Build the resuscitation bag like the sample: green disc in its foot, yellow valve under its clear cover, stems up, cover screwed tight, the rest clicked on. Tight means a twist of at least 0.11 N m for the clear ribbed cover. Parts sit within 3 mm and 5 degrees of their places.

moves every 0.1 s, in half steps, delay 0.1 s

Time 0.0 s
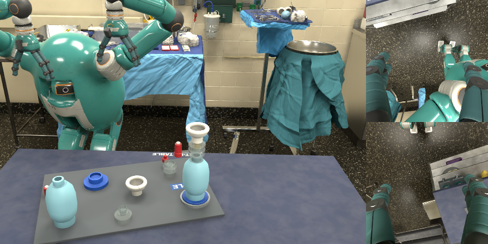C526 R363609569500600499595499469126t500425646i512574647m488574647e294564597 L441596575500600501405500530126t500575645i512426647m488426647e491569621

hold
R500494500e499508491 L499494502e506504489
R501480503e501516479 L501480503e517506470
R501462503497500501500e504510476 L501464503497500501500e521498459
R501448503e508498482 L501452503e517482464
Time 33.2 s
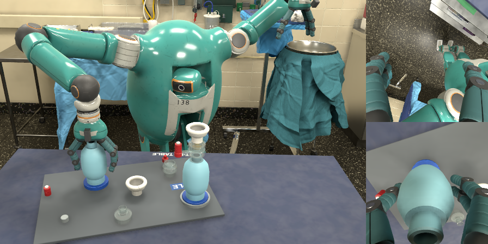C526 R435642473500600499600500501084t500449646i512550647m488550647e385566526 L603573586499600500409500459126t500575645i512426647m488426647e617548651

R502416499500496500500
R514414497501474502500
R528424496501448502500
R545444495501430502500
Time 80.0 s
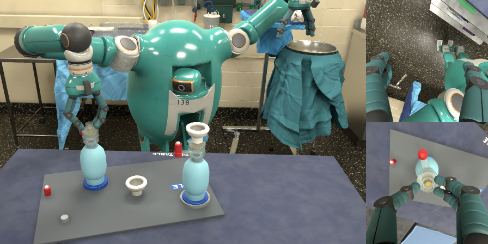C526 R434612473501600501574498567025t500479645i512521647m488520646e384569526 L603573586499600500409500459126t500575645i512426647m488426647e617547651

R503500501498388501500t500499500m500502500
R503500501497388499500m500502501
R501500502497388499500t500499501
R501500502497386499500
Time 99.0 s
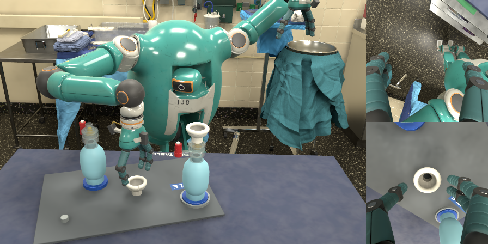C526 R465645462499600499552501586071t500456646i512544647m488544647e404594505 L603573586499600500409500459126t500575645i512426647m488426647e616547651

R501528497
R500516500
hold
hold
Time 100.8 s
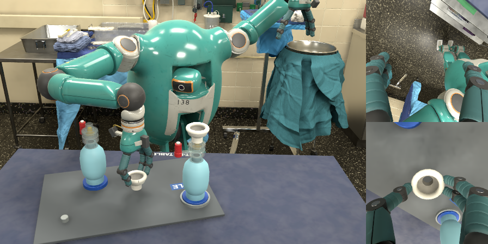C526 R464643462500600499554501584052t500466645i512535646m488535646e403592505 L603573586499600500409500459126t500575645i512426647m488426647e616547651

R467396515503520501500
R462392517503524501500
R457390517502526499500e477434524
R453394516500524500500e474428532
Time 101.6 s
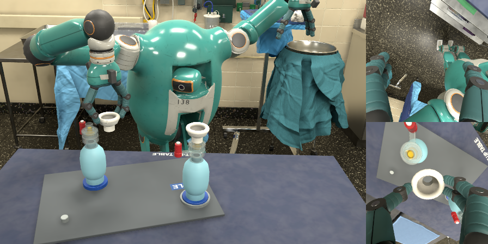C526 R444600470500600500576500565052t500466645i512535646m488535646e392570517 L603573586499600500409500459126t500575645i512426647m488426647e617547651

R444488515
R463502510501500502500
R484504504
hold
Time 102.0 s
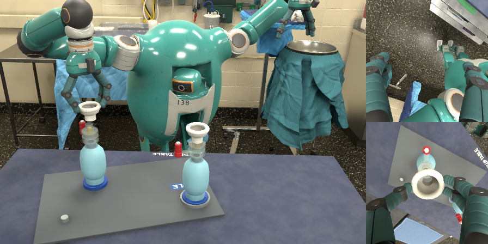C526 R434598473500600500577500564052t500466645i512535646m488535646e387567523 L603573586499600500409500459126t500575645i512426647m488426647e617548651

hold
hold
R498502501
R496506501
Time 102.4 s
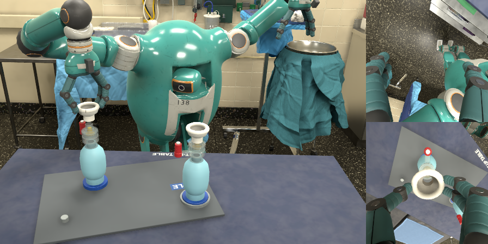C526 R434598473500600500577500564052t500466645i512535646m488535646e387568523 L603573586499600500409500459126t500575645i512426647m488426647e617548651

R497510503
R499510503
R500510500
R499512498
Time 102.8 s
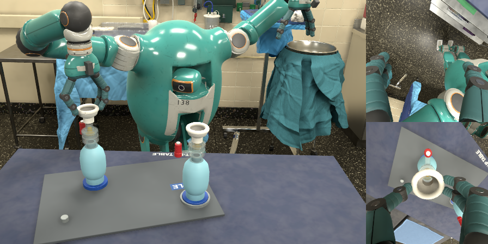C526 R434600473500600501577500564052t500466645i512535646m488535646e386567524 L603573586499600500409500459126t500575645i512426647m488426647e617548651

R500512500
R500512500
R500512500
R500512500
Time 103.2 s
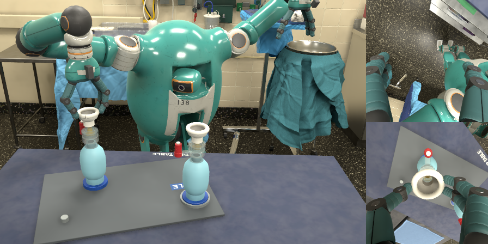C526 R434603473500600501576500564052t500466645i512535646m488535646e386568524 L603573586499600500409500459126t500575645i512426647m488426647e617548651

R500510500
R500510500
R500508500
R500500500
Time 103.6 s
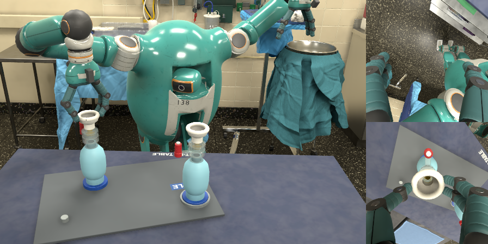C526 R434604473500600500576500564052t500466645i512535646m488535646e385568525 L603573586499600500409500459126t500575645i512426647m488426647e617548651

hold
hold
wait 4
R500508500t500539484i500466489m500467490
R500514500t500541482i500464488m500466489
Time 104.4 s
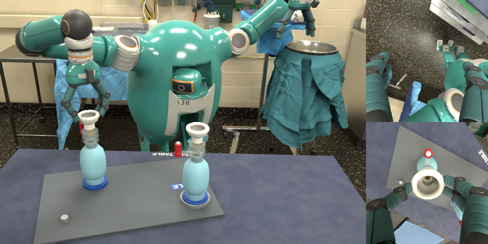C526 R434604473500600500576500564052t500466645i512535646m488535646e385568525 L603573586499600500409500459126t500575645i512426647m488426647e617548651

R500518500
R499524498m500466489
R499530498
R499534498
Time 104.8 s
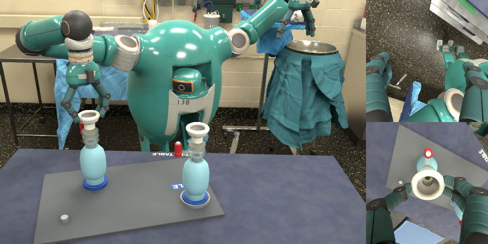C526 R434605473500600500577500564051t500467644i512535646m488534646e385568525 L603573586499600500409499459126t500575645i512426647m488426647e617547651

R497534499
R497528499
R499514498t500542482i500466490
R499502498
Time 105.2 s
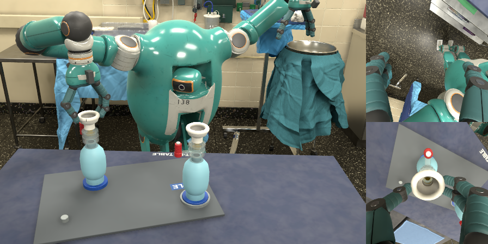C526 R434605473500600499577500564051t500466644i512535646m488534646e385568526 L603573586499600500409499459126t500575645i512426647m488426647e617547651

R499500498
hold
hold
R500502500
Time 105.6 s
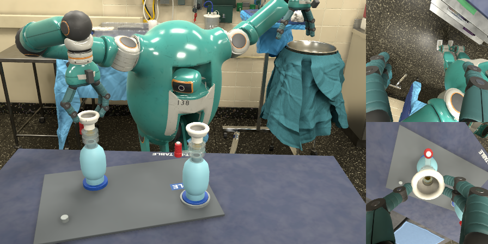C526 R434605473500600501577500564051t500466644i512535646m488534646e385568525 L603573586499600500409500459126t500575645i512426647m488426647e617548651

hold
R500498500
R500496500
R500494500
R500492500
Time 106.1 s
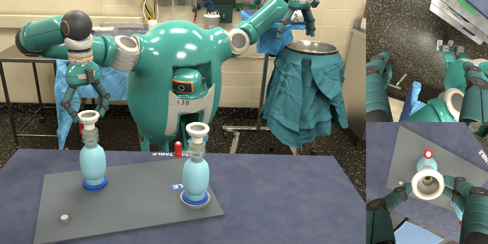C526 R434604473500600501576500564051t500467644i512535646m488534646e385568525 L603573586499600500409500459126t500575645i512426647m488426647e617548651

R500494500
hold
hold
hold
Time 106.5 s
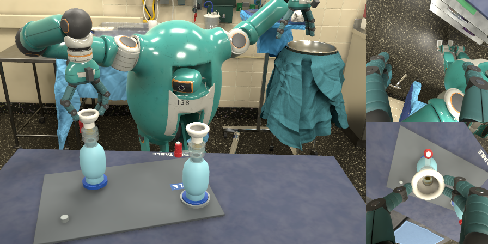C526 R434603473500600500576500564051t500467644i512535646m488534646e386568525 L603573586499600500409500459126t500575645i512426647m488426647e617548651

R500502500
R500506500
R500506500
R500504500
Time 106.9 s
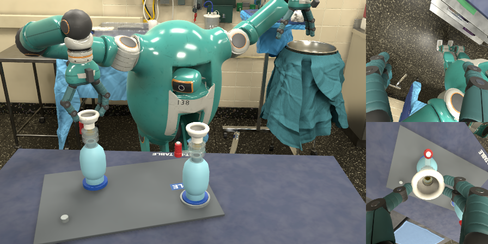C526 R434604473500600500576500564051t500467644i512535646m488534646e385568525 L603573586499600500409500459126t500575645i512426647m488426647e617548651

R500502500
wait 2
Rt500522494i500481496m500482496
Rt500500501i500499500m500499500
Rt500499500i500501500m500501500
Rt500498500i500503500m500503500
Rt500498499i500504500m500504500
Rt500493500i500508500m500508500
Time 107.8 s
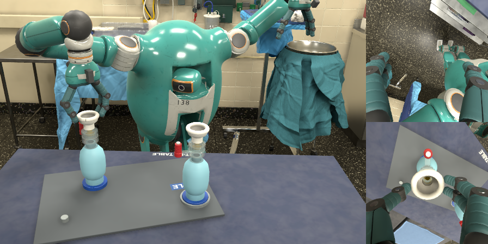C526 R434604473500600500576500564058t500463645i512538646m488537646e385568525 L603573586499600500409500459126t500575645i512426647m488426647e617548651

Rt500491500
Rt500494501i500504500
hold
hold
R500490500
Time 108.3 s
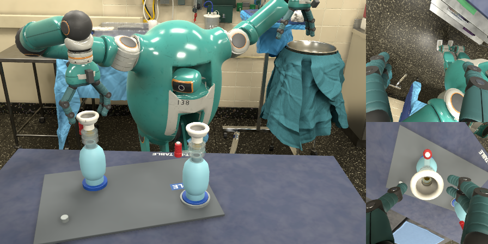C526 R434605473500600500576500564072t500455645i512544646m488544646e385568525 L603573586499600500409500459126t500575645i512426647m488426647e617548651

R500472500
R498452501
R494434500
R481436501e509484496
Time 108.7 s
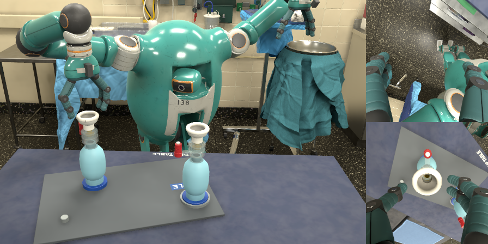C526 R433597473500600500577500564072t500455645i512544646m488544646e387567523 L603573586499600500409500459126t500575645i512426647m488426647e617548651

R469452503e498474516
R461464504e491470527
R458472503e489476528
R458480503498500501500e490480525
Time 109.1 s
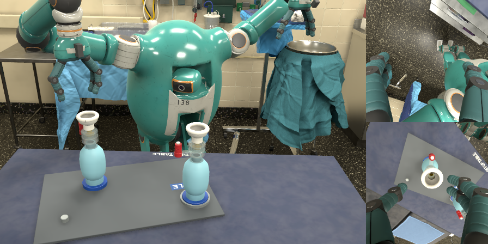C526 R428588473500600501577500564072t500455645i512544646m488544646e387563526 L603573586499600500409500459126t500575645i512426647m488426647e617547651

R468488501e491486521
R485494501500500500500
hold
hold
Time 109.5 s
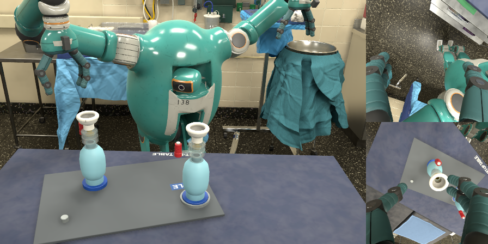C526 R421584474500600500577500564072t500455645i512544646m488544646e385560530 L603573586499600500409500459126t500575645i512426647m488426647e616547651

hold
hold
hold
hold
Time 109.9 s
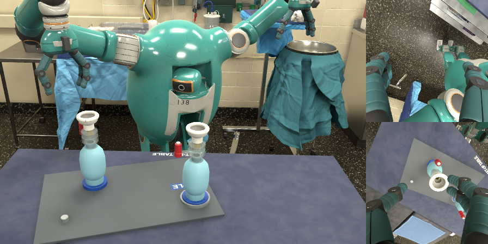C526 R421585474500600500577500564072t500455645i512544646m488544646e385560530 L603573586499600500409500459126t500575645i512426647m488426647e616547651

hold
hold
hold
hold
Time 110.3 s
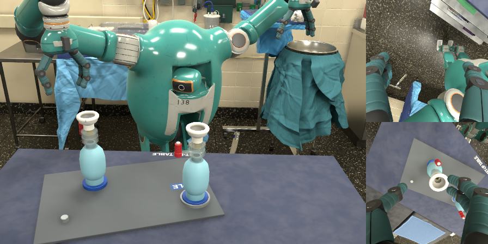C526 R421585474500600500577500564072t500455645i512544646m488544646e385560530 L603573586499600500409500459126t500575645i512426647m488426647e616547651

done
